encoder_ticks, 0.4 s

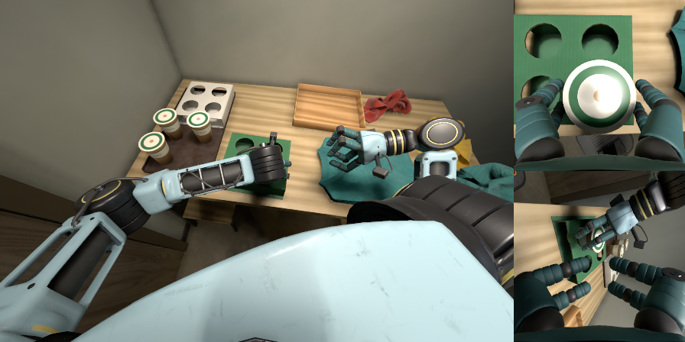R joints -30 19 54 134 104 -98 -56, 300 -302 1000, 44 76 -48, 29 39 88, 22, tips 19 -19 109, 19 19 109, -19 19 109, -19 -19 109. L joints 61 -4 -88 100 34 -87 158, 369 -172 900, 42 -26 -87, -53 -85 0, 99, tips 19 57 131, 19 -57 131, -19 -57 131, -19 57 131. Torso joints 704. Base. Camera 114 -27 1387, 46 -18 -87, -37 -93 0
1701,2268,2663,3572,3228,931,1414,22,19,-19,109,19,19,109,-19,19,109,-19,-19,109,2745,2005,1043,3183,2436,1061,3843,99,19,57,131,19,-57,131,-19,-57,131,-19,57,131,704,0,0,2048

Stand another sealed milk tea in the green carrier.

1701,2268,2662,3572,3228,931,1414,22,19,-19,109,19,19,109,-19,19,109,-19,-19,109,2773,2003,1093,3208,2473,1014,3826,98,19,58,131,19,-57,131,-19,-57,131,-19,58,131,704,0,0,2048
